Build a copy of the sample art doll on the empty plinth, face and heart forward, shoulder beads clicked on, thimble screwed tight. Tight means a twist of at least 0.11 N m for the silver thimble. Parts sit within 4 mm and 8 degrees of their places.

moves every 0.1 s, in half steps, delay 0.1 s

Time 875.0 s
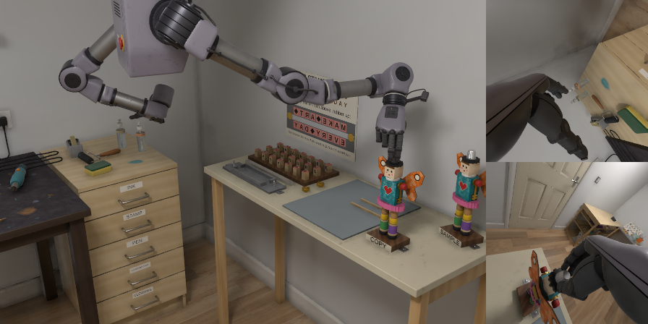C522 R596644609501600501473501404019t515529624i522564625m505562625r488543556l472540551e521599626 L391660774416542534453476415096t515512623i526395624m505394625r484394622l460398603e348605714

R500500500498394499500t500496500i500502500
R500500500498392499500t500499500r500500501l500500501
R498500499498390499500m500502500r500499505l500499504
R498500499501392498500m500501500l501497505
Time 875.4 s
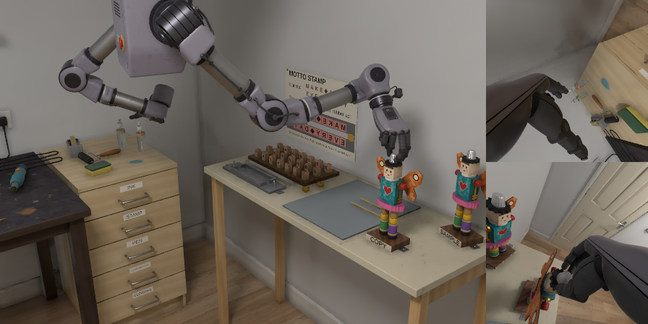C522 R596645609500600501544501410027t514525624i522567625m505566625r488543556l472540551e506616621 L391660774416542534453476415096t515512623i526395624m505394625r484394622l460398603e348605715

R500500500501390498500r500499505l501498506
R500498500501390498500r500499505
R500498500501392498500l500500503
R500498500503390499500t501501500r500499503l500500502
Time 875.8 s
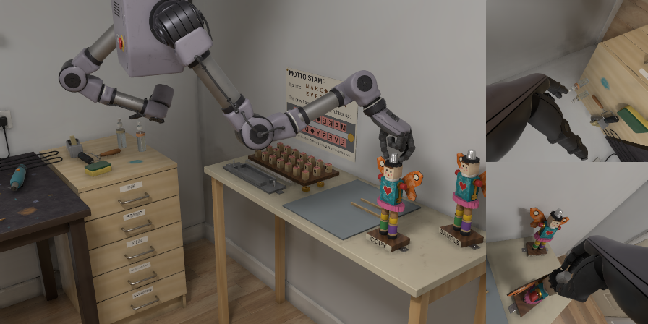C522 R595645609499600500594501466027t514525624i522567625m505567625r489541563l473538557e497624607 L391660774416542534453476415096t515512623i526395624m505394625r484394622l460398603e348605715

R500498500502390501500r500499502
R500498500502390501500
R500498500503392499500
R499498497504394500500
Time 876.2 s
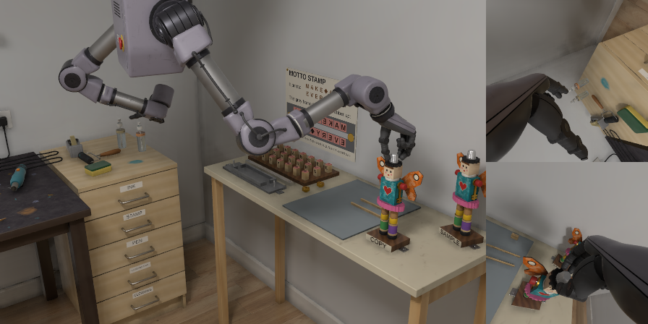C522 R595645609499600499590502543026t515526624i522567625m505567625r489540566l473538559e498621588 L391660774416542534453476415096t515512623i526395624m505394625r484394622l460398603e348605715

R499498497503394502500
R501496498502394501500
R503498499502390501500
R503498499502392501500
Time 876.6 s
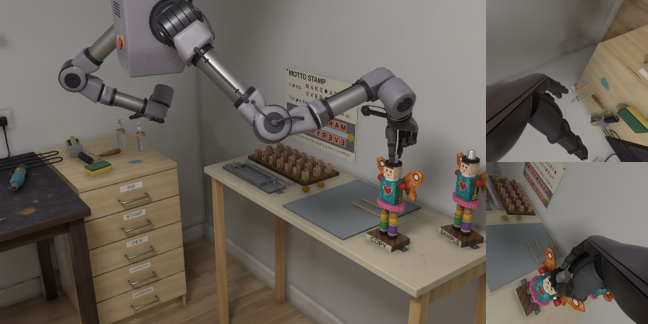C522 R595645609499600498536502593026t515526624i522567625m505567625r489540566l473538559e510610585 L391660774416542534453476415096t515512623i526395624m505394625r484394622l460398603e348605715

R500496500502410501500
R497496501501432503500
R496498502501462503500
R498496503499486502500
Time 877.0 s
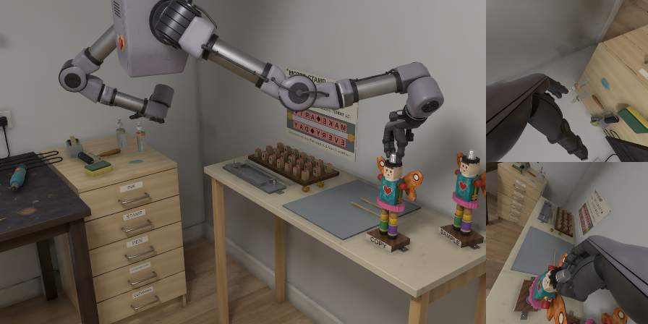C522 R595645608500600500472500596026t515526624i522567625m505567625r489540566l473538559e527592597 L391660774416542534453476415096t515512623i526395624m505394625r484394622l460398603e348605714

hold
hold
Rt500502500i500499500m500498500
R500498500502498501500t500505500i500495500m500495500
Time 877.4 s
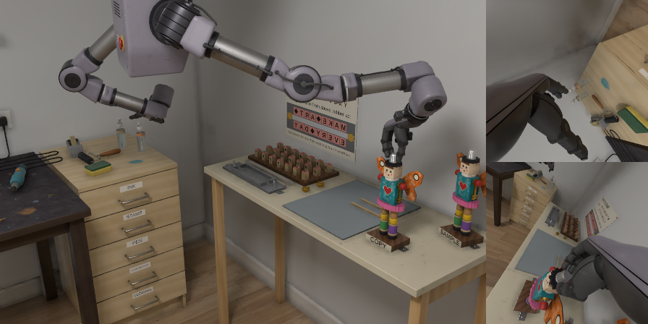C522 R595644609500600499466501594026t515526624i522567625m505567625r489540566l473538559e528589598 L391660774416542534453476415096t515512623i526395624m505394625r484394622l460398603e348605714

Rm500495500
R503498499500504500500t500505500i500495500m500495500
R503500499500526500500t500504499i500499499m500499499
R501502498500550500500t500509497i500497498m500497498r500500498l500500498
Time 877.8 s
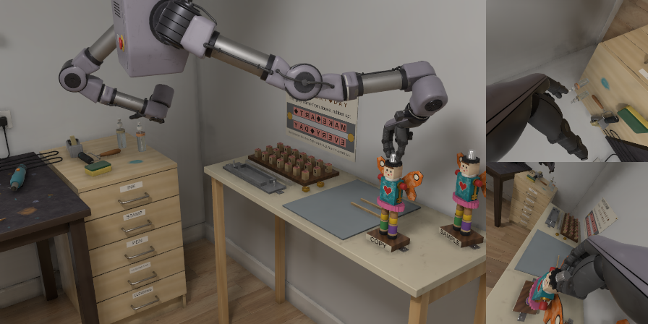C522 R595644609499600500467500594018t515530625i522563626m505563626r489540566l473538559e529588598 L391660774416542534453476415096t515512623i526395624m505394625r484394622l460398603e348605715

R498504499500576500500t501514495i500494498m500495497r500500497
R499502502500596500500m500494498r500500497l500500497
R496500502502608501500i499493499r500500497
R497500501503608499500t502511497r500500497l500500498
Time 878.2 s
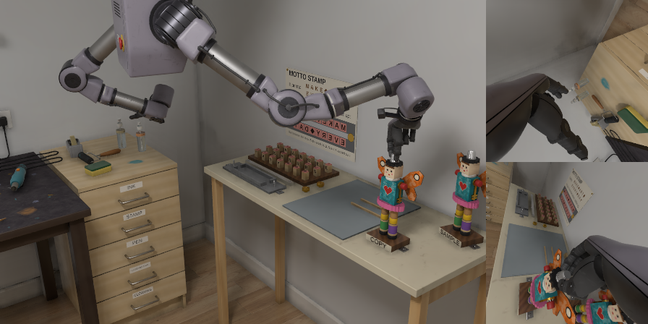C522 R595644609499600499526501597015t515533624i522563625m505563625r489540563l473538557e511609585 L391660774416542534453476415096t515512623i526395624m505394625r484394622l460398603e348605715

R499502502501606498500r500500497l500500498
R501502503501610498500r500500497l500500498
R501502503501610498500
R502502501499608497500r500501497l500501498
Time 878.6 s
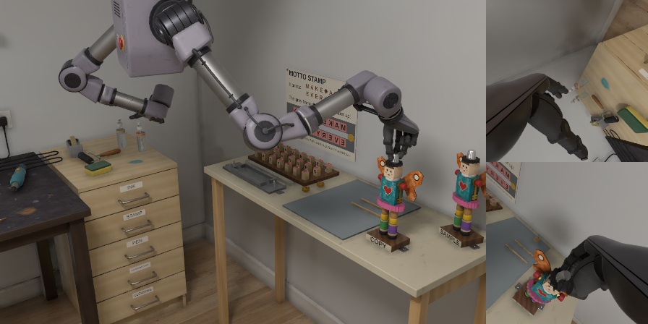C522 R595644609499600501586501551015t515532624i522562625m505562625r489540559l473538554e498621587 L391660774416542534453476415096t515512623i526395624m505394625r484394622l460398603e348605714

R502502501498608499500
R502502501499610502500
R500502500499608502500r500501499l500501498
R500502500497608501500
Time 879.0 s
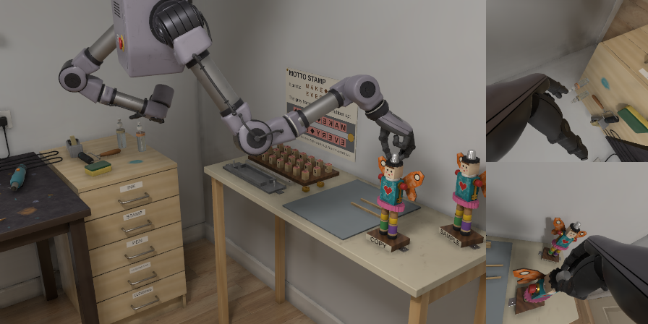C522 R595644609500600502599501485015t515532624i522562625m505562625r488541557l473539553e496625601 L391660774416542534453476415096t515512623i526395624m505394625r484394622l460398603e348605714

R502502501497610501500
R501502503497610501500t503512496r500501499l500501500
R500502500497608501500
R500502500496610502500
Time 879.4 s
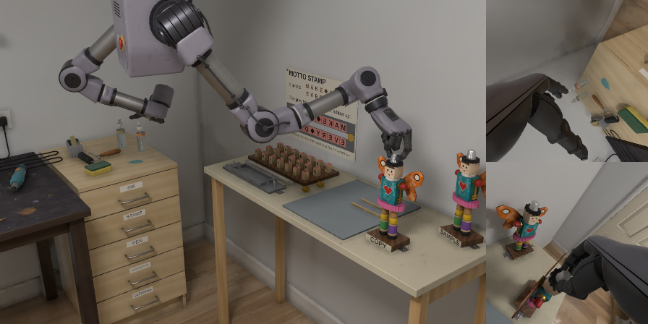C522 R596644609501600502553501415015t515532624i522562625m505562625r488542556l472540551e505617620 L391660774416542534453476415096t515512623i526395624m505394625r484394622l460398603e348605714

R502502501498610503500
R500502500499606502500
R498500499499590502500
R498500499499568502500
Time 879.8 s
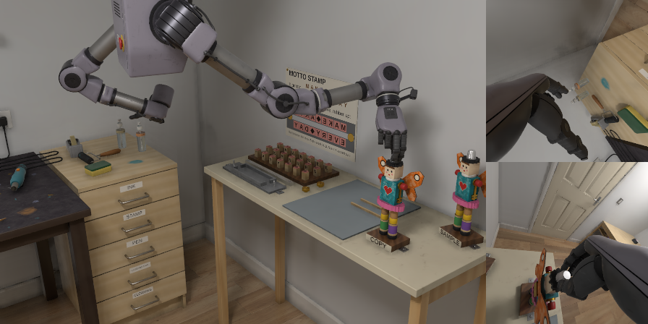C522 R596644609501600500488501401015t515531624i522562625m505562625r488543555l472540551e517604625 L391660774416542534453476415096t515512623i526395624m505394625r484394622l460398603e348605714

R497500501499540502500
hold
hold
R500500500
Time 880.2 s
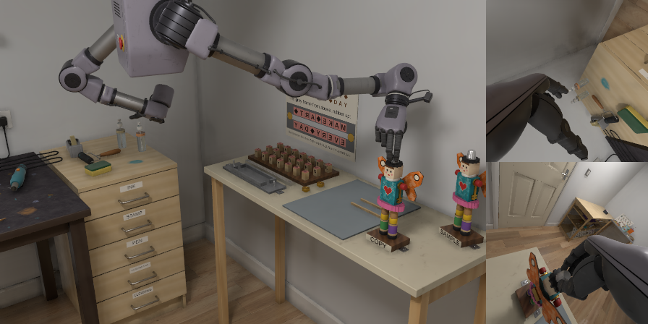C522 R595644609501600499457500410015t515532624i522562625m505562625r488543555l472540551e525592627 L391660774416542534453476415096t515512623i526395624m505394625r484394622l460398603e348605714

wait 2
Rt501506499i500497499m500498499
Rt499500500i500499500m500499500
Rt500499500i500501500m500501500
R500502500500496500500
R500502500500476500500t501500500i500501500m500502500
R502502501500452500500t500499500i500502500m500502500
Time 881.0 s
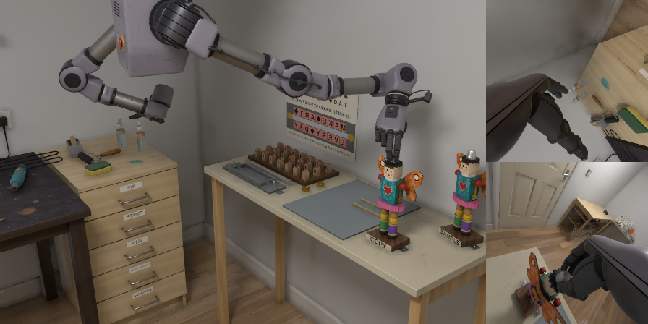C522 R596644609500600499459500409018t515530624i522563625m505563625r488543555l472540551e525592627 L391660774416542534453476415096t515512623i526395624m505394625r484394622l460398603e348605715

R499502502502424501500t500497500i500503500m500503500
R500500500500404500500m500503500
R498502499500394500500t500499500m500501500
R498502499501392498500i500501500m500501500r500498505l500498504
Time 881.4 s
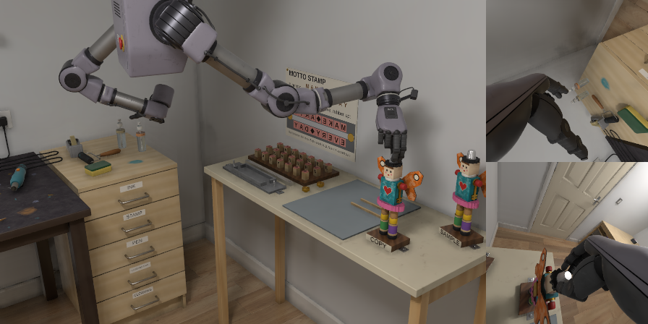C522 R596644609500600500516500401024t515527624i522566625m505566625r488543555l472540551e510613623 L391660774416542534453476415096t515512623i526395624m505394625r484394622l460398603e348605715

R500500500501392498500r500499506l500499504
R498500499499392497500t500499500r500500507l500499505
R500500500501390498500r500499506l500499504
R498500499501392498500l500499504
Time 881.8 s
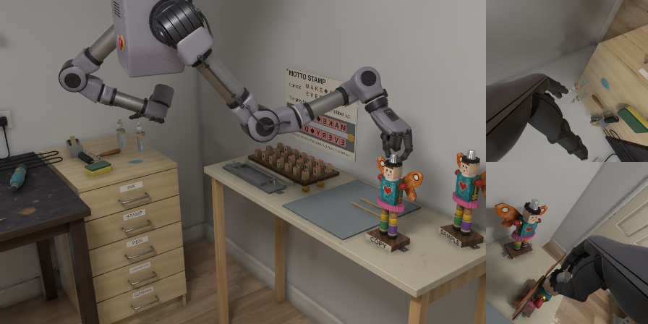C522 R595645609500600500581500441025t515527624i522567625m505567625r488542562l473539556e498624611 L391660774416542534453476415096t515512623i526395624m505394625r484394622l460398603e348605715

R500498500501392498500
R500498500502392501500r500500501
R500498500502390501500
R500498500503392499500
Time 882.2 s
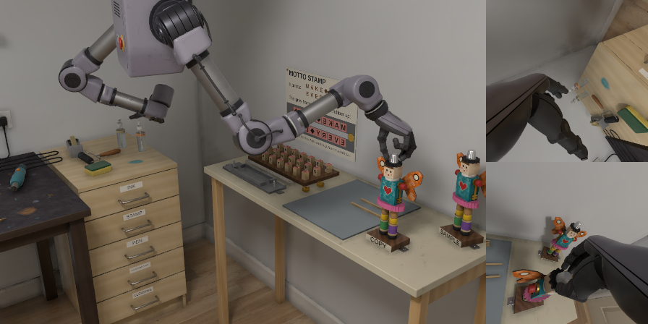C522 R595645609499600499600501505026t515526624i522567625m505567625r489540565l473538559e496624597 L391660774416542534453476415096t515512623i526395624m505394625r484394622l460398603e348605715

R498500499504390500500
R501498498503392502500
R502498497503392502500
R501498498503394502500
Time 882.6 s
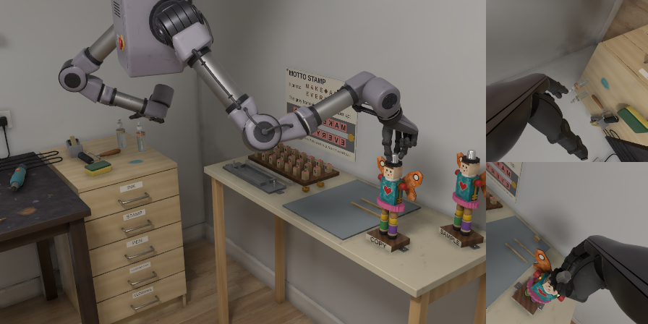C522 R595645609500600499567501574026t515526624i522567625m505567625r489540566l473538559e503616583 L391660774416542534453476415096t515512623i526395624m505394625r484394622l460398603e348605715

R501498498502392501500
R502498501502394501500
R500496500501412503500
R499496502501432503500
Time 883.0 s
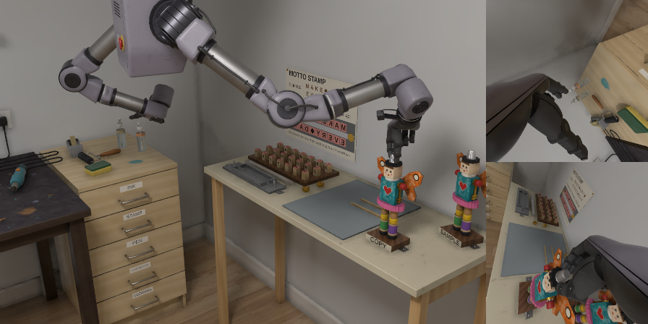C522 R595645608501600500489500599026t515526624i522567625m505567625r489540566l473538559e524596594 L391660774416542534453476415096t515512623i526395624m505394625r484394622l460398603e348605714

R496496502501462503500
R496496502499486502500
hold
R500500500499500502500
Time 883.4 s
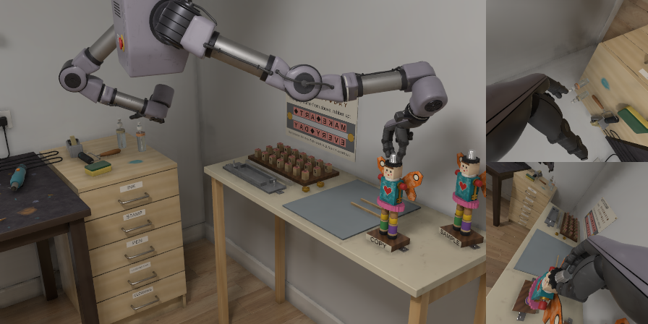C522 R595644609500600500466500594026t515526624i522567625m505567625r489540566l473538559e529589598 L391660774416542534453476415096t515512623i526395624m505394625r484394622l460398603e348605714

hold
hold
Rt500501500i500498500m500499500
Rt500504500i499495500m500496500
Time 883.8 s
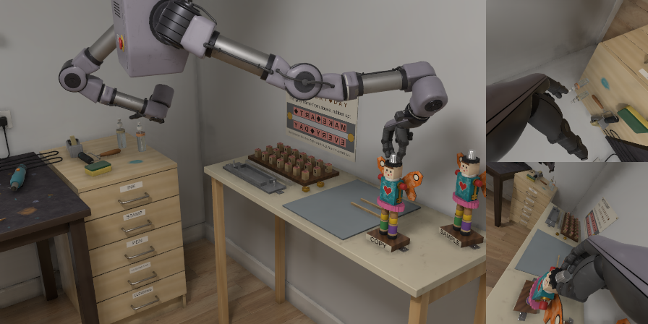C522 R595644609499600500466500594026t515526624i522567625m505567625r489540566l473538559e529588599 L391660774416542534453476415096t515512623i526395624m505394625r484394622l460398603e348605715

Ri499494500
R500500500501500498500t500504500i499494499m500496500
Rt500499500i500499499m500496500
R500500500500504500500m500496500
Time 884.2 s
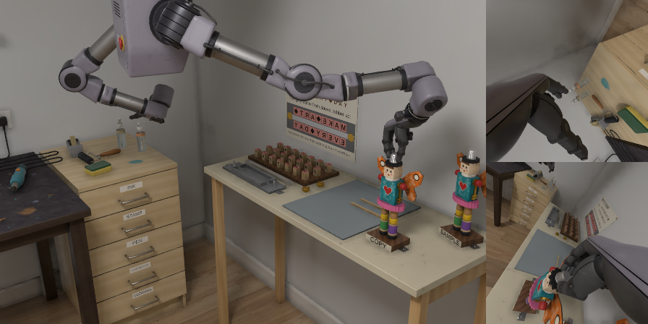C522 R595644609500600500466500594019t515529624i522563626m505562625r489540566l473538559e529588599 L391660774416542534453476415096t515512623i526395624m505394625r484394622l460398603e348605715

R500500500500524500500m500495500
R500502500500548500500t501510498i500495499m500497499r500500499
R498504499500578500500t502519495i499491498m500494497r500500497l500500497
R500502500500596500500t503527490i499487496m500490494
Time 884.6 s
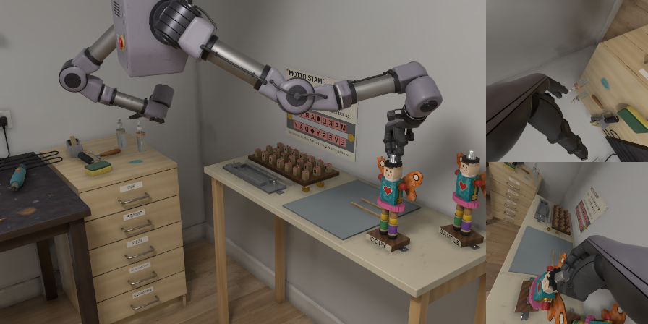C522 R595644609500600499488501599016t515530624i522562625m505559625r489540565l473538559e524596594 L391660774416542534453476415096t515512623i526395624m505394625r484394622l460398603e348605715

R497502501503608499500t503525491i499486495r500500497
R496502502503608499500t503525491i499485495m500488494r500500497l500500498
R498502503503610499500l500500498
R500502504501608498500r500500497l500500498
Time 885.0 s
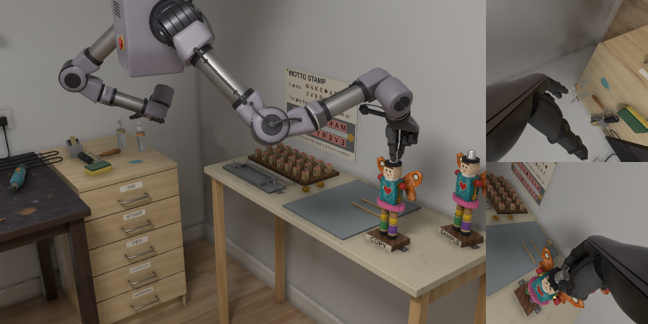C522 R595644609499600500560501580014t514532624i522562625m505559625r489540561l473538556e507613583 L391660774416542534453476415096t515512623i526395624m505394625r484394622l460398603e348605715

R499502502501608498500
R499502502501610498500t505525491r500501497l500501498
R502502501500610500500
R501502503499610502500
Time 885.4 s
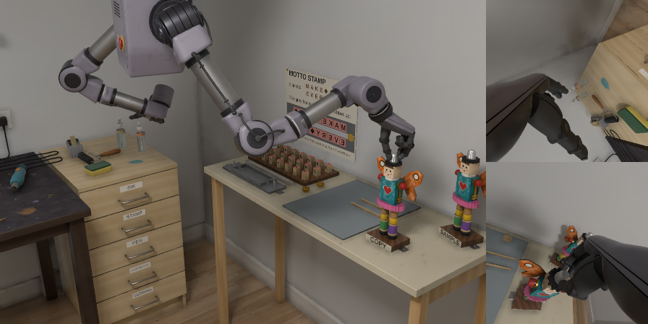C522 R595644609500600501600500505014t514532624i522562625m505559625r488541557l473539553e496624596 L391660774416542534453476415096t515512623i526395624m505394625r484394622l460398603e348605714

R501502503497608501500i499485495m500489495r500501499l500501498
R501502503497610501500
R501502503497610501500
R501502503497610501500
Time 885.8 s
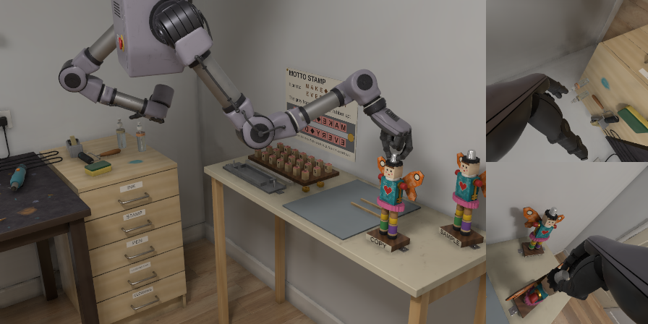C522 R595644609500600501581501442014t514532624i522562625m505558625r488542556l472540551e498624610 L391660774416542534453476415096t515512623i526395624m505394625r484394622l460398603e348605714

R501504503497610501500
R502504501499610502500
R500504500499608502500
R500504500499602502500
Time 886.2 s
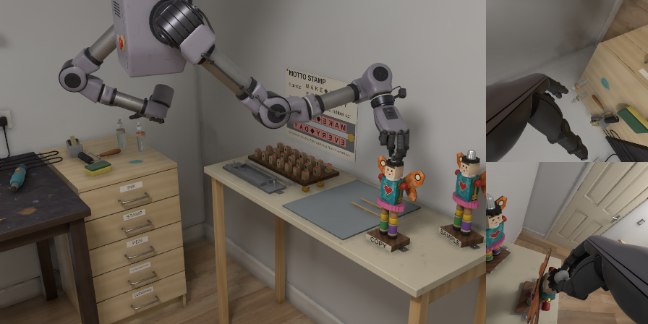C522 R596644609501600501507500400014t514531624i522561625m505558624r488542556l472540551e514609624 L391660774416542534453476415096t515512623i526395624m505394625r484394622l460398603e348605714

R497502501499574502500
R497502501499540502500
R498502499500526500500t506526490m500490495r500501499
R500502500500524500500
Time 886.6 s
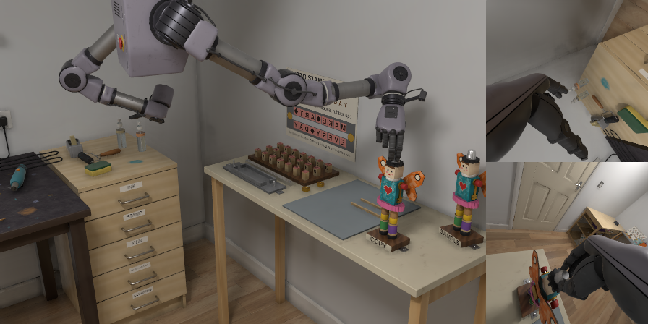C522 R596644609500600499471500404014t514531624i522561625m505558625r488542556l472540551e521598626 L391660774416542534453476415096t515512623i526395624m505394625r484394622l460398603e348605714

R500502500500522500500
R500502500502516501500
hold
R500502500500504500500
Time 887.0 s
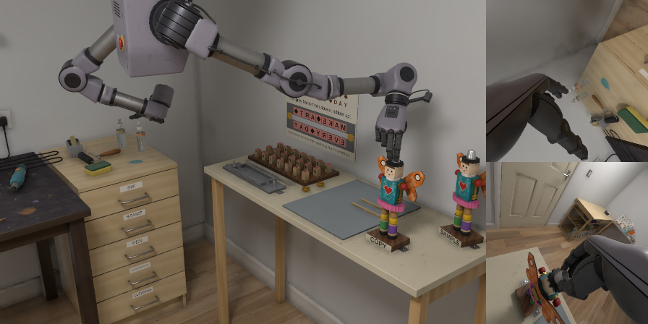C522 R596644609500600500458500409014t514531624i522561625m505558625r488543556l472540551e525592627 L391660774416542534453476415096t515512623i526395624m505394625r484394622l460398603e348605714

hold
R500502500500500500500
Rt505519494i499488496m500492497
Rt502507498i500496499m500497499
Rt500499500i500501500m500501500
hold
Ri500501500m500501500
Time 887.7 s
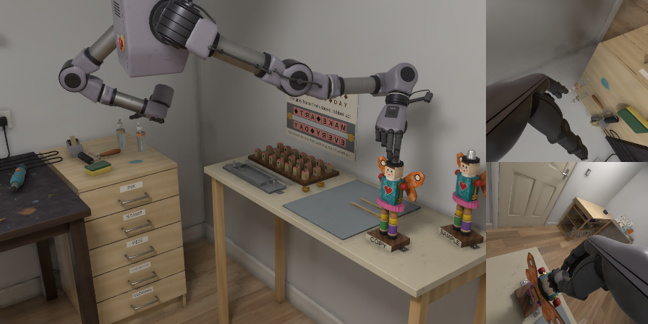C522 R596644608500600500457500410018t514529624i522563626m505560625r488543556l472540551e525591627 L391660774416542534453476415096t515512623i526395624m505394625r484394622l460398603e348605715

Rt500500499i500501500m500501500
Rt500498500i500503500m500504500
Rt501494500i501506500m500509500r500499503l500499502
R502500501500496500500i500504499r500497506l500499504
R502500501500478500500t501498500r500497507l500499504
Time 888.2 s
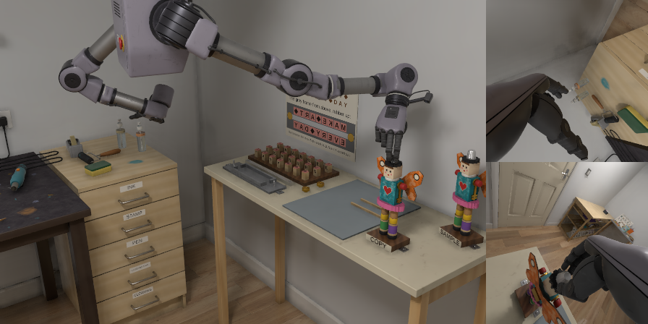C522 R596644608500600500458500409027t514525624i522568626m505566625r488542557l472539552e525591627 L391660774416542534453476415096t515512623i526395624m505394625r484394622l460398603e348605715

R501500503500454500500m500501500r500499506l500499505
R497504501500428500500r500500504l500499504
R499502502500410500500t500501500r500500503l500499503
R498500499500402500500l500500502
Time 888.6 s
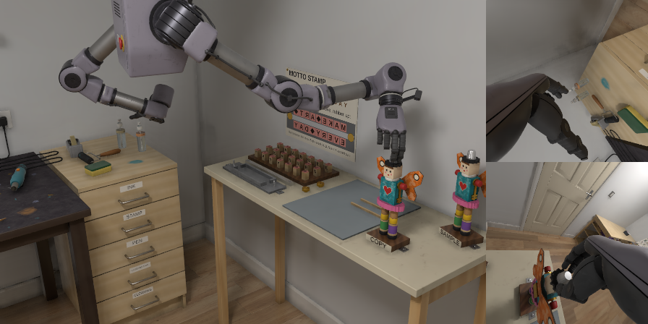C522 R596645609500600500494500400029t515525624i522568625m505569625r489540565l473538558e518603626 L391660774416542534453476415096t515512623i526395624m505394625r484394622l460398603e348605714

R498500499500400500500l500500501
R498500499499418497500
R500500500499436497500
R500500500500464500500
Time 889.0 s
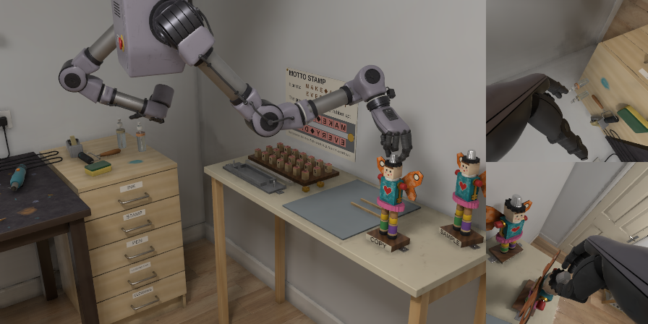C522 R595644609500600500555500417028t515525624i522568625m505569625r489540566l473538559e505618620 L391660774416542534453476415096t515512623i526395624m505394625r484394622l460398603e348605715

R500500500
hold
hold
Rt500501500m500499500
R499500497501502498500t500504500i500497500m500496500
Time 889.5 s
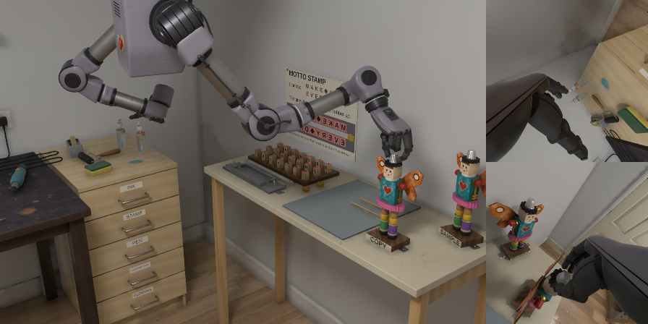C522 R596644609500600500564500423028t515525624i522568625m505568625r489540566l473538559e502620618 L391660774416542534453476415096t515512623i526395624m505394625r484394622l460398603e348605715

hold
Rt500504500m500496500
Rt500504500i500497500m500496500
R500502500500504500500m500496500
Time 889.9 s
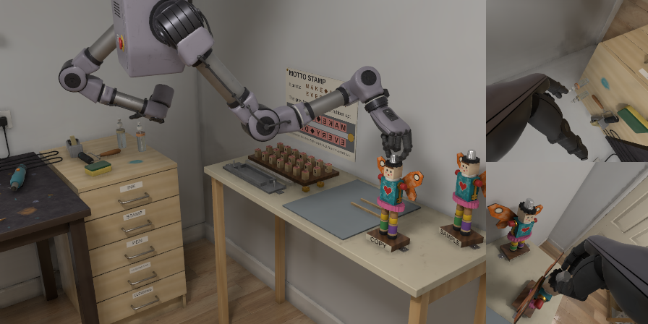C522 R595644609501600500563500423021t515529624i522565625m505564625r489540566l473538559e502620617 L391660774416542534453476415096t515512623i526395624m505394625r484394622l460398603e348605714

R500502500500522500500t500498500i500497500m500496500
R500500500500544500500t500498500i500497501m500501500
R502500501500572500500
R502500501500590500500i500496500
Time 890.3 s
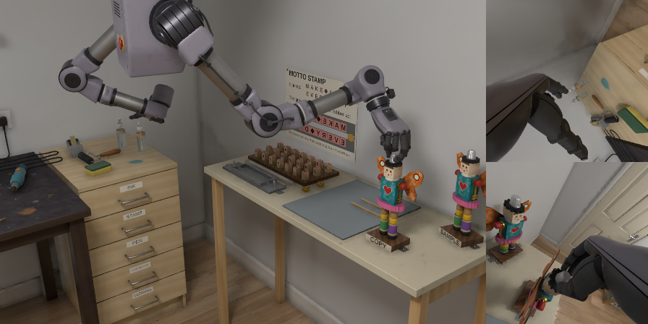C522 R595645609501600500545500411020t515527624i522562626m505562625r489540566l473538559e504618620 L391660774416542534453476415096t515512623i526395624m505394625r484394622l460398603e348605714

R502500501499600502500t500502500i500498500m500499500
R501498498499594502500t501512497i500494498m500494498r500500499l500500499
R498498499499568502500t502521493i499490496m500490496r500500497l500500497
R498498499500538500500t503527490i499487494m500487494
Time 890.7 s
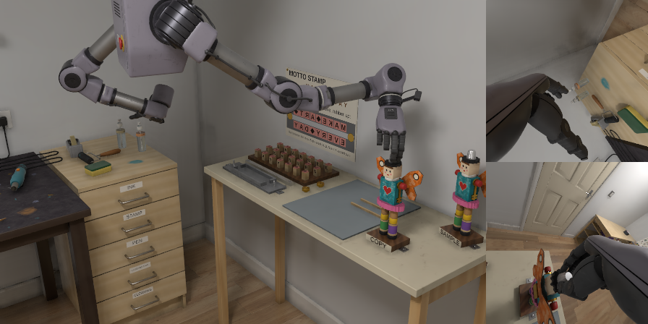C522 R596645609500600500480500402016t515530624i522559625m505563625r489540565l473538559e518603626 L391660774416542534453476415096t515512623i526395624m505394625r484394622l460398603e348605714

R498500499500524500500t503524491i499489496m500486494r500500497l500500498
R500500500500522500500t502516495i499493498m500489496r500500497l500500498
R500500500500520500500l500500498
R499500502500516500500t503517495m500488495r500500497l500500498
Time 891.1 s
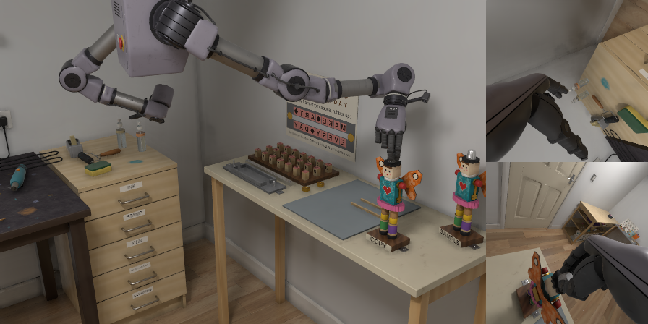C522 R596645608501600499462500408013t514532624i521557624m505563625r489540561l473538555e523595626 L391660774416542534453476415096t515512623i526395624m505394625r484394622l460398603e348605714

Rt504520493i499492497m500487494l500501498
Rt505523491i499491496m500486493r500501497l500501498
Rt505524491m500485493l500501498
R500500500r500501498l500501498
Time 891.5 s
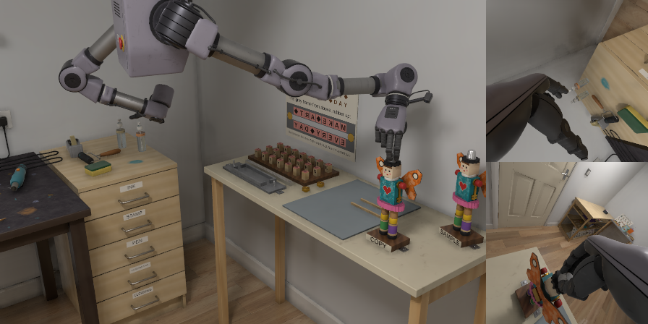C522 R596645608501600499457500410013t514532624i521557624m505562625r488541558l473539553e525592627 L391660774416542534453476415096t515512623i526395624m505394625r484394622l460398603e348605715

Rt503518494i499493497m500489495
Rt501506498i500498499m500496498r500500501l500500501
Rt500499500i500501500m500501500
hold
Ri500501500m500501500
Rt500499500
